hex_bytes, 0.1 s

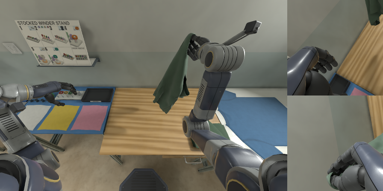R 219 171 490, -35 -20 92, 61 70 38, 0, tips 9 39 124, 21 50 125, 4 54 129, -13 47 122, -28 49 109. L -386 405 334, 16 96 21, -57 26 -78, 60, tips 15 -9 124, 21 -84 125, 4 -84 125, -13 -84 122, -28 -87 109. Base. Head 0 49. Camera 976, 0 75 66, 100 0 0

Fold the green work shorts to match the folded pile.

800800800800800800FFF80080080080080080080080080080080080080080080080080080080080080061F800800800800800800800800800800800800800800800800800800800800
